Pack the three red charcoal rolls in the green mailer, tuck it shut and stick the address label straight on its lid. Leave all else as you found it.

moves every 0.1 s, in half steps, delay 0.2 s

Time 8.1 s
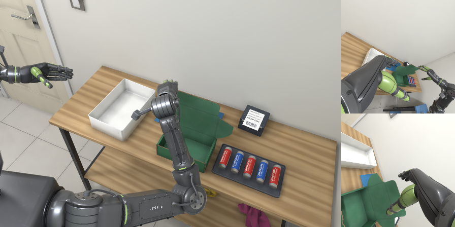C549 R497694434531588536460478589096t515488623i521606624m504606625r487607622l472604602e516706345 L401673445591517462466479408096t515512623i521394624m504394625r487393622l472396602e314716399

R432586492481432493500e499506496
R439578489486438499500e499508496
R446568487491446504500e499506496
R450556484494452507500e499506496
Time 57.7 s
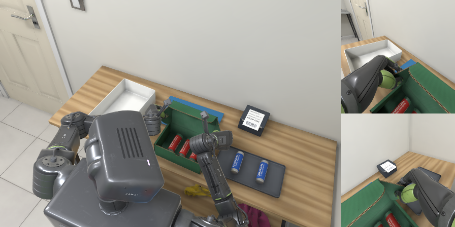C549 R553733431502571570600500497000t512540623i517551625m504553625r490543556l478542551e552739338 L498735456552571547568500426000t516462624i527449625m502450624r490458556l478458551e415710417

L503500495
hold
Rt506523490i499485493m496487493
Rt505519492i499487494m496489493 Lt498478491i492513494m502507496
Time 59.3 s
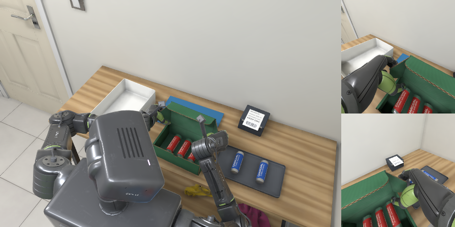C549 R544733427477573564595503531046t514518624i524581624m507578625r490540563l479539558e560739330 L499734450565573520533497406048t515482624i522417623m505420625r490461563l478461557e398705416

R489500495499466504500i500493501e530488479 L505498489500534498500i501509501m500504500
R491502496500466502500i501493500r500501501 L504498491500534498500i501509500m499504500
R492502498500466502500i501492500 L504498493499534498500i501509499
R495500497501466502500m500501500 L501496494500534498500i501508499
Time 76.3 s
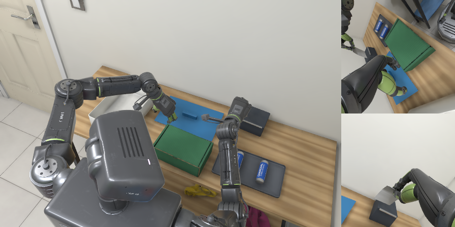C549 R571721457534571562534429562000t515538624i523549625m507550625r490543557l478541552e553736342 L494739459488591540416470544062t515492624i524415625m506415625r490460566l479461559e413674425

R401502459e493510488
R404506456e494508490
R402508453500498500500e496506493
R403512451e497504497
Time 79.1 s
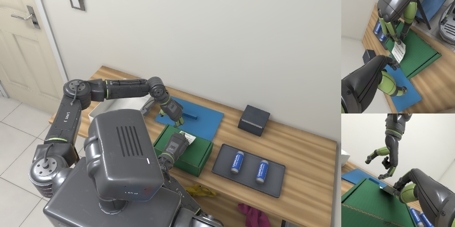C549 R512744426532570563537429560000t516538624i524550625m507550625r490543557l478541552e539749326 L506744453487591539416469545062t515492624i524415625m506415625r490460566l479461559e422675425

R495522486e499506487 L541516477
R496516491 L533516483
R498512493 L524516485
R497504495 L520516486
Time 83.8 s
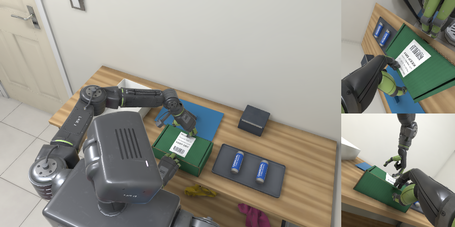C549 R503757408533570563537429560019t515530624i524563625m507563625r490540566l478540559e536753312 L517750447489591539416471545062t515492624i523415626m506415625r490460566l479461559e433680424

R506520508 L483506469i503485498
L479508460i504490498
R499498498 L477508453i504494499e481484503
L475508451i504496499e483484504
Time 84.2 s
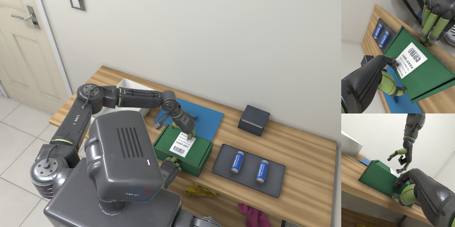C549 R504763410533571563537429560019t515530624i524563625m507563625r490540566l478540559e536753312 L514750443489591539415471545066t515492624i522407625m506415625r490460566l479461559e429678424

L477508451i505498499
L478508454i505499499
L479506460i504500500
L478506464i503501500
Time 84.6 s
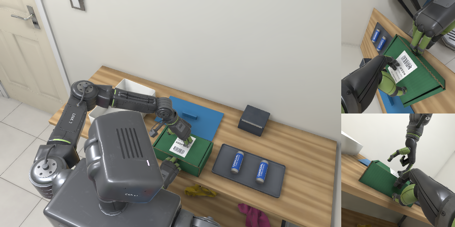C549 R504763410533571563537429560019t515530624i524563625m507563625r490540566l478540559e536753312 L510750434489591539415471545065t515492624i524408625m506415625r490460566l479461559e425675425

R500498498 L481506467i503502501
L482506471i502503501
L485504478i502503501
L487504485501500504500i502504500
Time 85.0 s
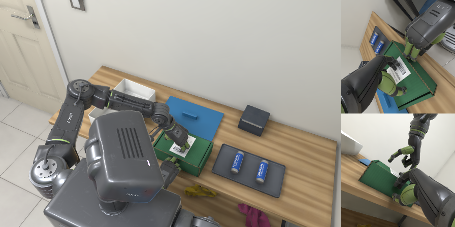C549 R504763410532571563537429560019t515530624i524563625m507563625r490540566l478540559e536753312 L506750427489591539415471545064t515492624i525410625m506415625r490460566l479461559e422674425

Li501505500
Li501506500
hold
L494504499i500505500
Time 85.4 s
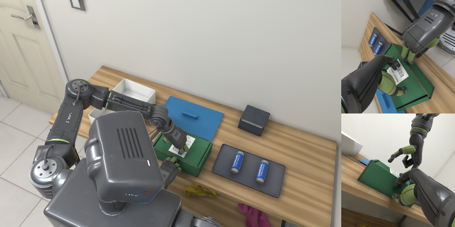C549 R504763409532571563537429560019t515530624i524563625m507563625r490540566l478540559e536753312 L506751425488591539416470544063t515492624i525412625m506415625r490460566l479461559e421674425

Li500505500
Li499506501
R496498499
hold
hold
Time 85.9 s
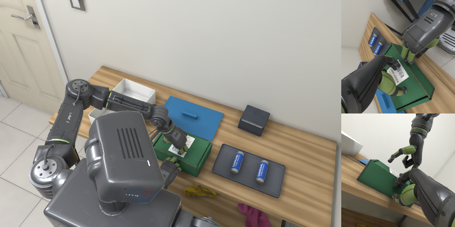C549 R504763409532571563537429560019t515530624i524563625m507563625r490540566l478540559e536753312 L506751425488591539416470545062t515492624i524414626m506415625r490460566l479461559e421674425

Li500505500
hold
hold
Li499504500
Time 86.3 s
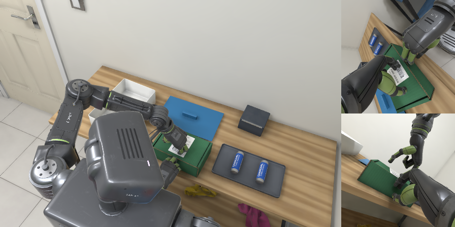C549 R504763410532571563537429560019t515530624i524563625m507563625r490540566l478540559e536753312 L506751425488591539416470545061t515492624i524415626m506415625r490460566l479461559e421674425

R499488487t500487500i500513500m500513500 L491490502
R502472467500498500500t500485500i500516500m500516500 L486470505502500500500i499503499
R524460463496492501500e543490478 L481452510501500496500i500498500
R559454477487486503500t500494500e580478483 L467450519498500493500i500496500
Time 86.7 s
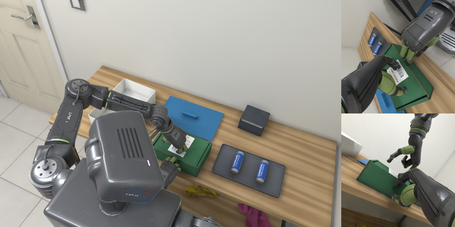C549 R504761407532571563537430561038t515520624i524574626m507574625r490540566l478540559e537753310 L504748426488591539416470545060t515492624i523419625m506415625r490460566l479461559e420673425

R583454496483480502500e602466488 L454454528497500489500
R592454504483478504500e611452492 L446458536497500487500
R594454505483478504500e615438493 L439462537495502486500
R592452504481476503500e615424491 L437462538495502486500
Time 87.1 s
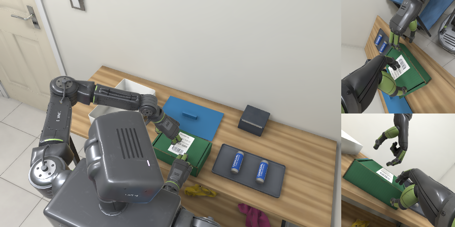C549 R519751404522578559529437572050t515514624i524579625m507579625r490540566l478540559e557746306 L496739432495593538414477545061t515492624i523415626m506415625r490460566l479461559e405670424

R592454504481476503500e612410488 L438464536495500486500
R592454502481478503500e607396485 L440464535495500486500
R584458502483480504500e589396481 L447470532497500487500
R569464503486484505500e565408479 L456474526497500489500
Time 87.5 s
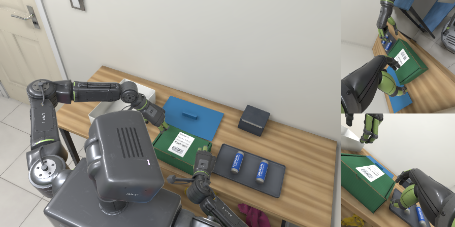C549 R538742405511586551515448584050t515514624i524579625m507579625r490540566l478540559e581727303 L483731440505594534412488547061t515492624i523415625m506415625r490460566l479461559e389671419

R545474501491490504500 L469482517498500493500
R519488498 L486490507
R505498497500498500500
hold
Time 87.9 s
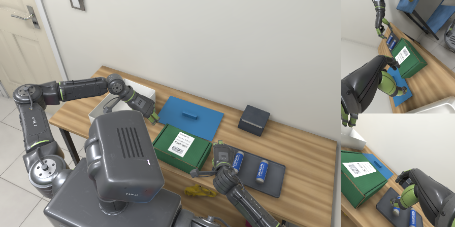C549 R548736405505589545509454589050t515514624i524579625m507579625r490540566l478540559e590713300 L477727445510594532412494547061t515492624i523415625m506415625r490460566l479461559e382672416

hold
hold
hold
hold
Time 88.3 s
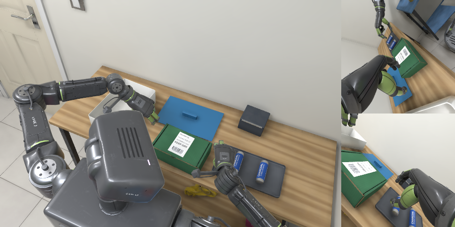C549 R548737405505589546508454589050t515514624i524579625m507579625r490540566l478540559e590713300 L477727445510594532412494547061t515492624i523415625m506415625r490460566l479461559e382672416

hold
hold
hold
hold
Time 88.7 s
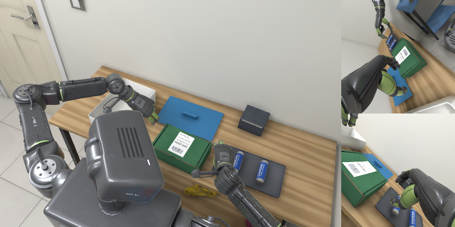C549 R548737405505589545508454589050t515514624i524579625m507579625r490540566l478540559e590713300 L477727445510594532412493547061t515492624i523415625m506415625r490460566l479461559e382672416

hold
hold
hold
hold
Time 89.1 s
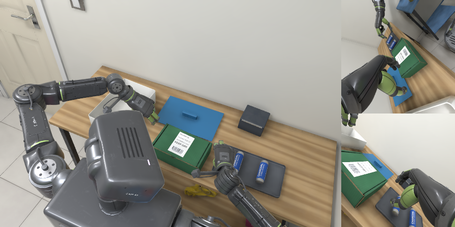C549 R548737405505589545508454589050t515514624i524579625m507579625r490540566l478540559e590713300 L477727445510594532412493547061t515492624i523415625m506415625r490460566l479461559e382672416

done
